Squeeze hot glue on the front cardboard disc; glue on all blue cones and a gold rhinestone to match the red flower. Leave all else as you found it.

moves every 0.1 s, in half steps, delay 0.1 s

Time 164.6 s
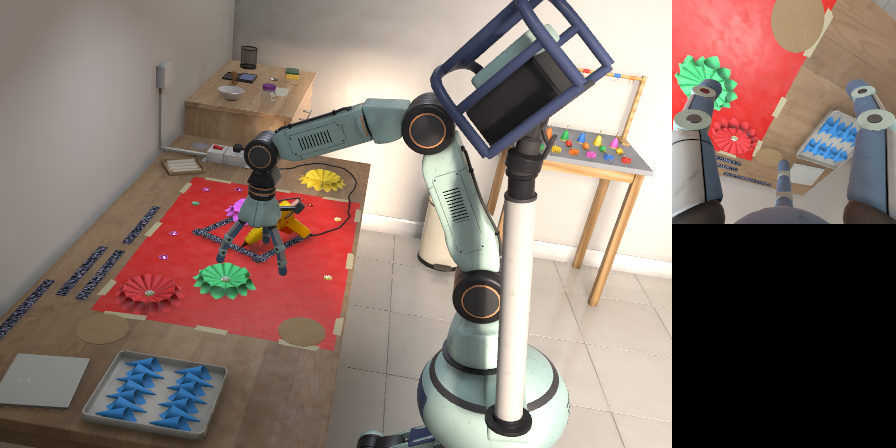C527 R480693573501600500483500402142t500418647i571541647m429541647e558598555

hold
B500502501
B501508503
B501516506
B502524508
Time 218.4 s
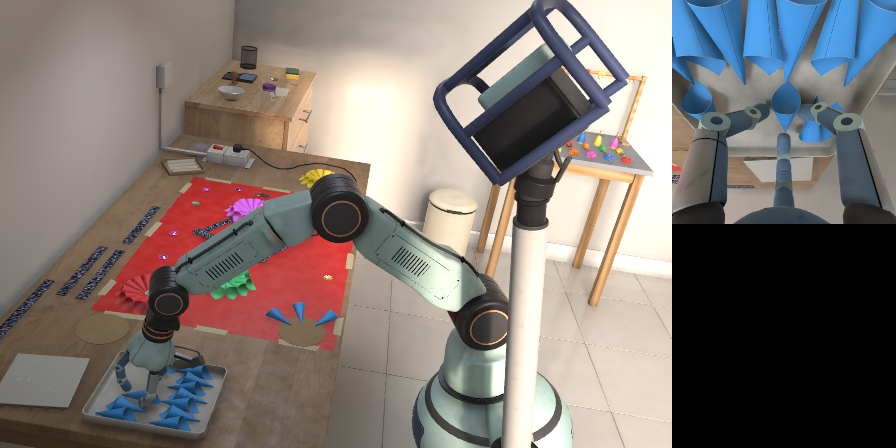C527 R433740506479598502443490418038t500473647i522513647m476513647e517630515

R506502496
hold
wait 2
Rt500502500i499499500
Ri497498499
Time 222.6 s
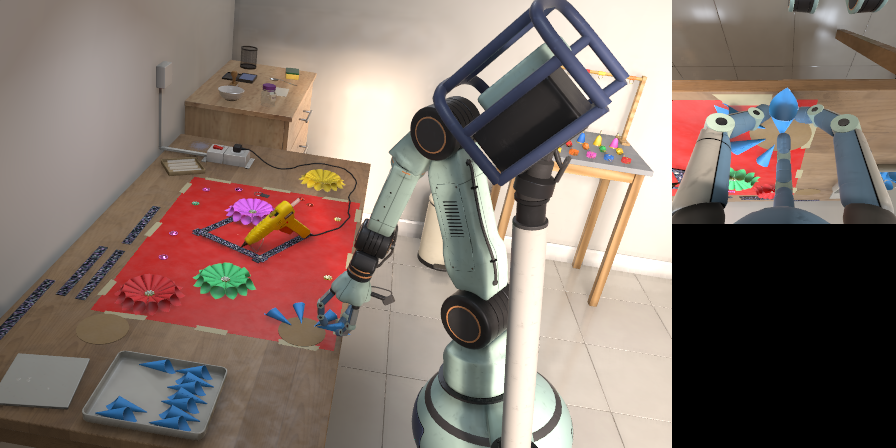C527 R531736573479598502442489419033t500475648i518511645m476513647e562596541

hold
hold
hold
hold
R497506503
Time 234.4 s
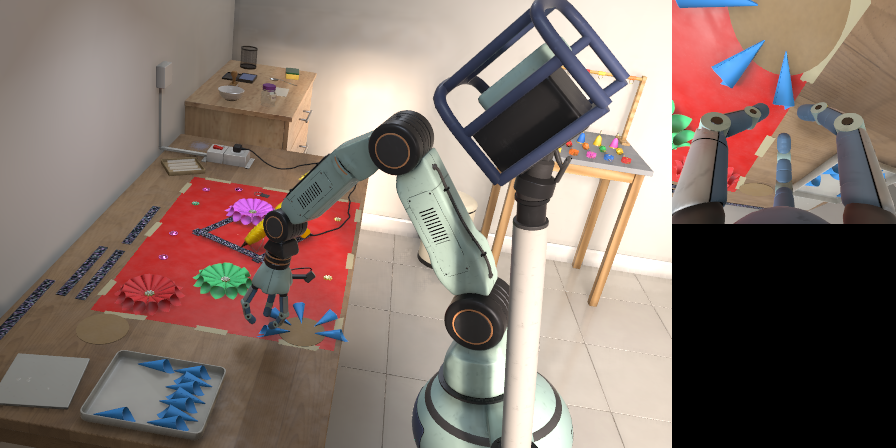C527 R486729567489599497482495402038t500472647i522513646m477514647e546604540

R416478436499520504500
R400492426500526506500
R391496418500530506500
R388498414497532507500
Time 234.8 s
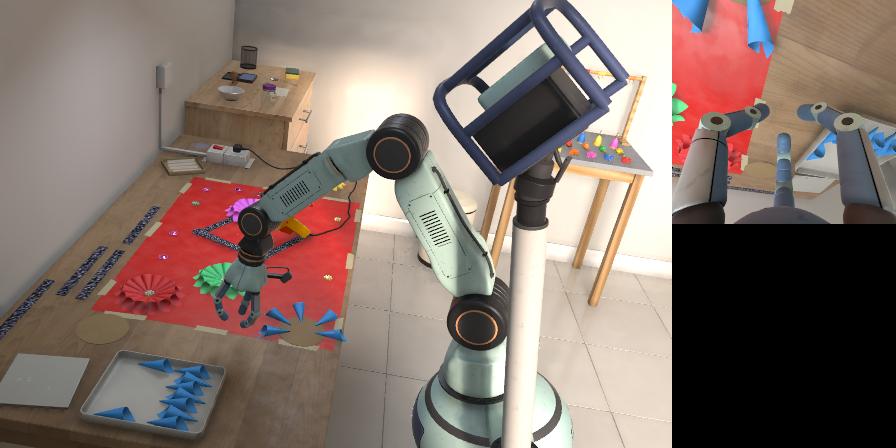C527 R467725553486599499465495406038t500472647i522513646m477513647e538608534

R390500420497530507500
R394504421499528508500
R400510426499526508500
R420526440497520507500
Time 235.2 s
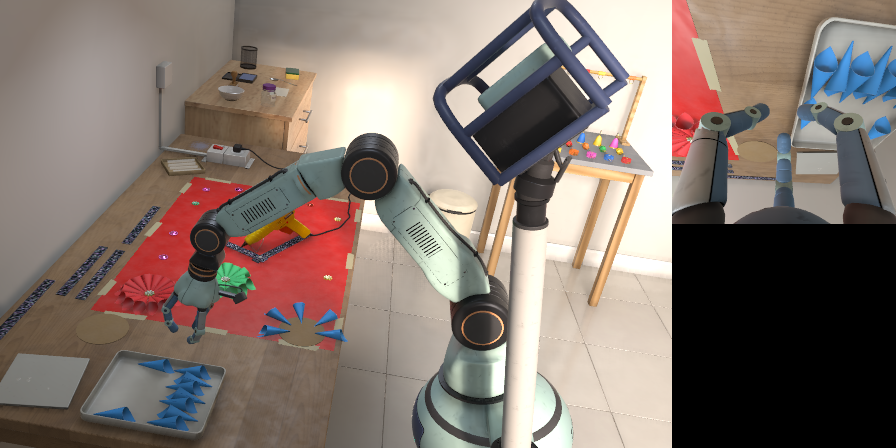C527 R443725536482598502446492416038t500472647i522513646m477513647e526619528

R446540461498514506500
R471534480
R491520494
R500508500499500502500
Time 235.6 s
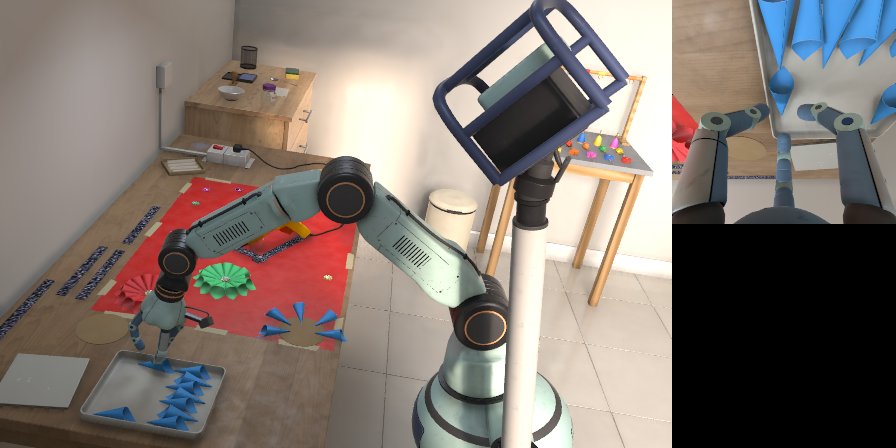C527 R432732528480598503439490421038t500472647i522513646m477513647e520626525

R502504501
hold
hold
R499512497498502499500
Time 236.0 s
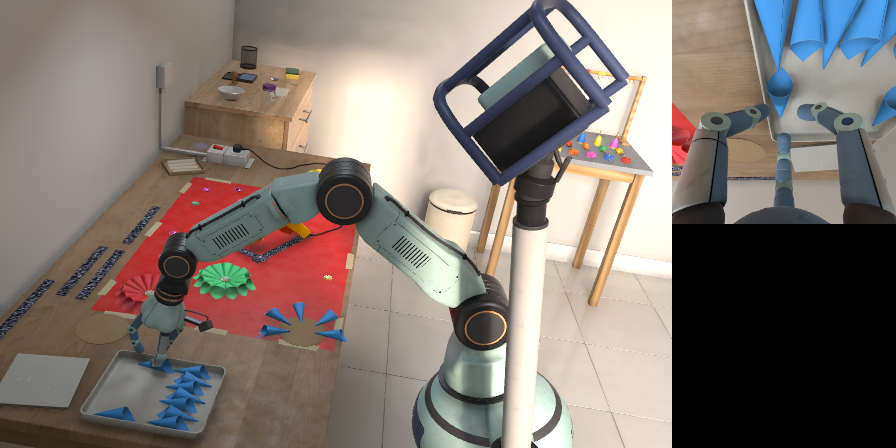C527 R433733528479598503439489421038t500472647i523513646m477513647e520626525

R498524495
R497524490500506500500
R499514487500510500500
R501512487500510500500
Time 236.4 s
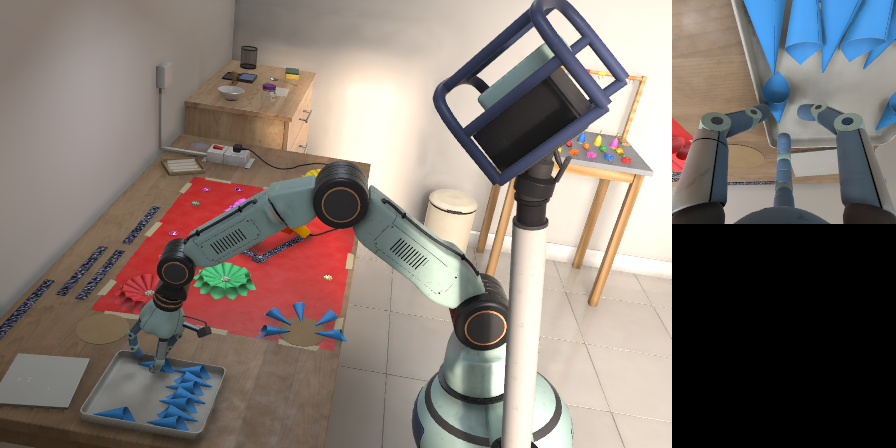C527 R432737527480598503436489424037t500473647i523513646m477513647e518628524

R501508487500510500500
R503506488500510500500
R502506490500510500500
R504506495
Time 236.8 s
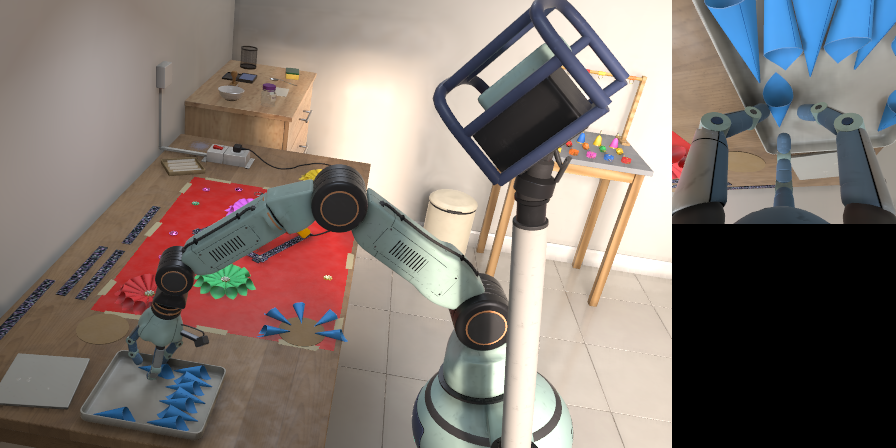C527 R433738524480598505431489429037t500473647i522513646m477513647e518629523

R508504501
R509502504
R506502502
R504502500
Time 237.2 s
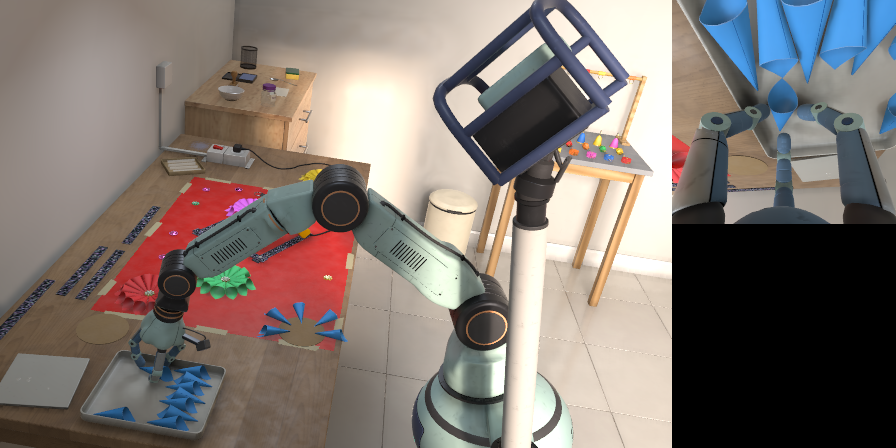C527 R434739524480598505429489430037t500473647i523513646m477513647e518628523

hold
R500500500
hold
R500500500500502500500
R506500500500510500500
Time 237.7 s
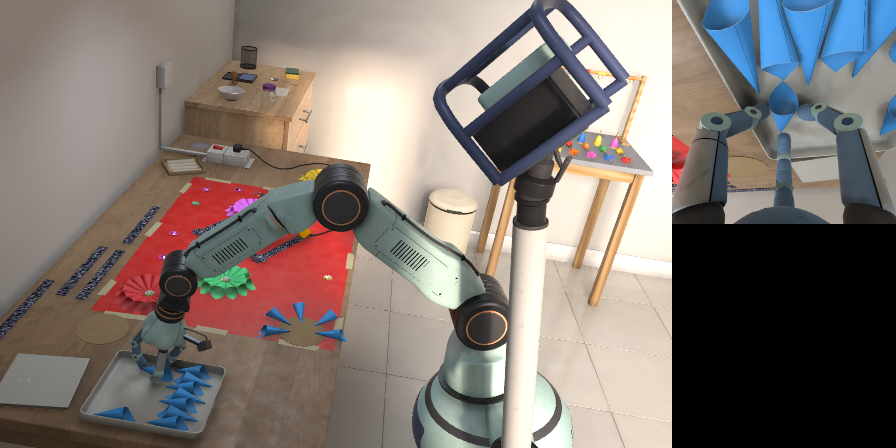C527 R434740524480598505429489430037t500473647i523513646m477513647e518628523

R510500497502516501500
R507498499502512501500
hold
hold
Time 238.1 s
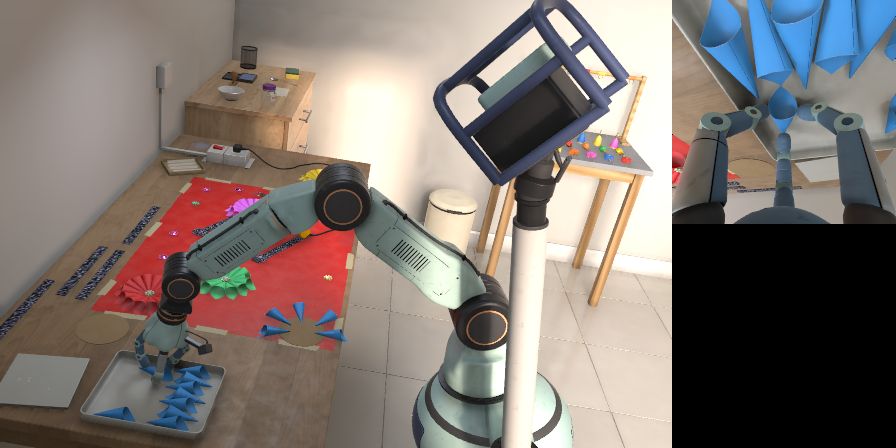C527 R436739524480598508424489436037t500473647i523513646m477513647e519627522

hold
Rt500502501i499499501
Rt500502500i497498499
hold
Rt500503500i496498499
Ri497498499
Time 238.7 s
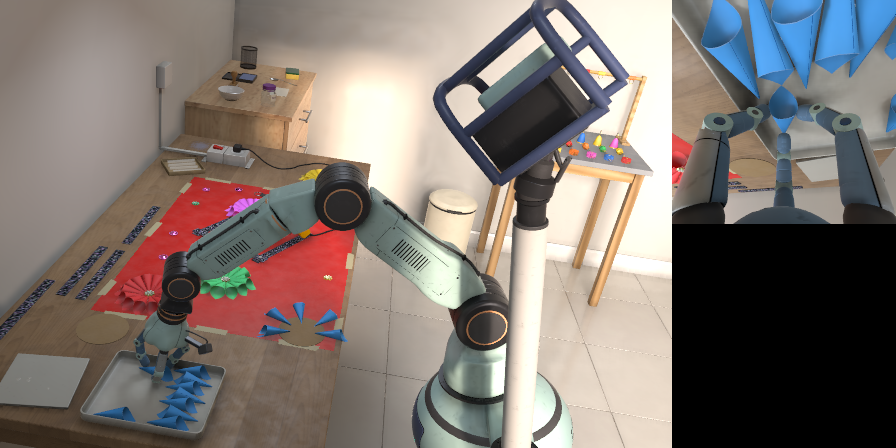C527 R436739524480598508424490436034t500475647i520512646m477513647e519627522

Ri497498499
Rt500502500i497498499
Rt500503500
hold
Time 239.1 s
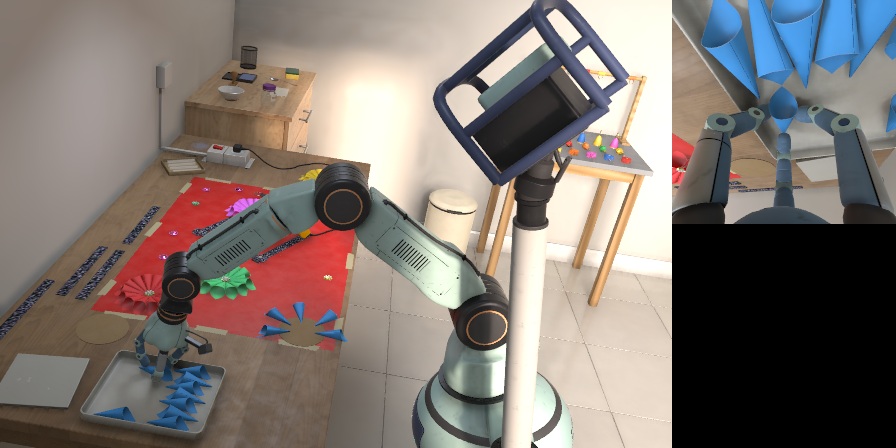C527 R436739524480598508424490436032t500476648i518511646m477513647e519627522

hold
Ri498497499
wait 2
R500492500
R500480500
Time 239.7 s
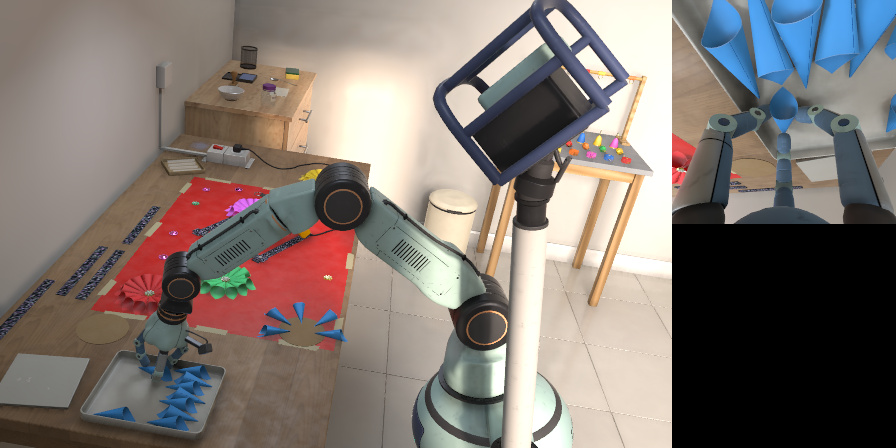C527 R436739524480598508424490436032t500477648i518512646m477513647e519627522

R502464501500502500500
R507452503498506499500
R532448517497520497500
R564454534496536494500
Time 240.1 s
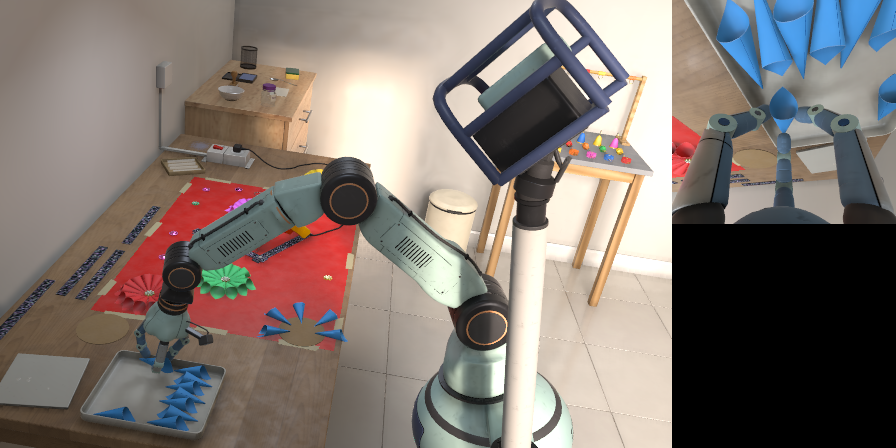C527 R437731525481598508421489439032t500477648i518512646m477513647e524621523

R595472549495556496500
R619488558496574494500
R629498564497586492500
R632500568499594493500
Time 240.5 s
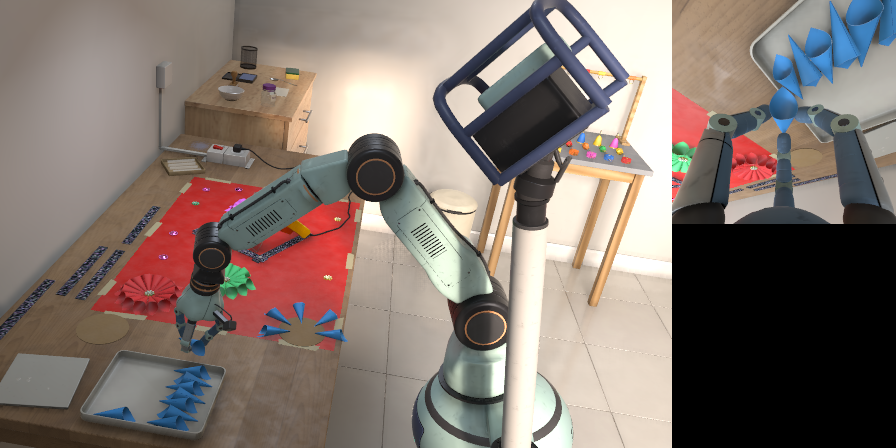C527 R459725536489599511402491481032t500477648i518512646m477513647e537608527

R634502569501596496500
R630502567503592497500
R624508562506584496500
R613518558508574497500
